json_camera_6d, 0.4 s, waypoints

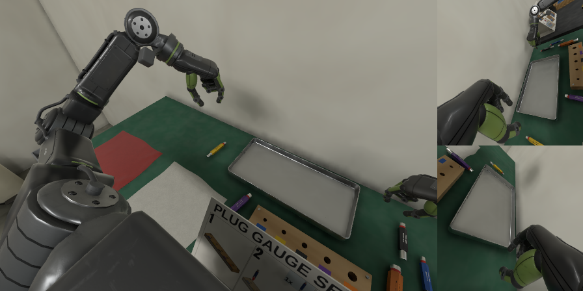R 489 164 488, 8 62 78, -57 -61 55, 19, tips 15 23 124, 16 71 125, 6 43 75, -10 40 66, -21 40 60. L -25 -127 505, 18 67 72, -98 16 9, 21, tips 15 -22 124, 15 -72 125, 6 -44 74, -10 -41 66, -21 -39 59. Base. Camera 581, 0 -69 -73
{"right": {"position": [0.489, 0.164, 0.488], "rotation": [-0.816, 0.490, -0.306, -0.572, -0.612, 0.546], "gripper": 0.019, "thumb": [0.015, 0.023, 0.124], "index": [0.016, 0.071, 0.125], "middle": [0.006, 0.043, 0.075], "ring": [-0.010, 0.040, 0.066], "little": [-0.021, 0.040, 0.060]}, "left": {"position": [-0.025, -0.127, 0.505], "rotation": [0.054, 0.726, -0.685, -0.983, 0.160, 0.092], "gripper": 0.021, "thumb": [0.015, -0.022, 0.124], "index": [0.015, -0.072, 0.125], "middle": [0.006, -0.044, 0.074], "ring": [-0.010, -0.041, 0.066], "little": [-0.021, -0.039, 0.059]}, "base": [0.000, 0.000, 0.000]}

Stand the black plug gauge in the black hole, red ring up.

{"right": {"position": [0.554, 0.220, 0.495], "rotation": [-0.561, 0.690, -0.457, -0.824, -0.413, 0.387], "gripper": 0.020, "thumb": [0.015, 0.022, 0.124], "index": [0.016, 0.071, 0.125], "middle": [0.006, 0.043, 0.075], "ring": [-0.010, 0.040, 0.066], "little": [-0.021, 0.039, 0.060]}, "left": {"position": [-0.025, -0.127, 0.505], "rotation": [0.056, 0.725, -0.686, -0.983, 0.161, 0.090], "gripper": 0.022, "thumb": [0.014, -0.021, 0.124], "index": [0.015, -0.073, 0.125], "middle": [0.006, -0.044, 0.075], "ring": [-0.010, -0.041, 0.066], "little": [-0.021, -0.039, 0.060]}, "base": [0.000, 0.000, 0.000]}
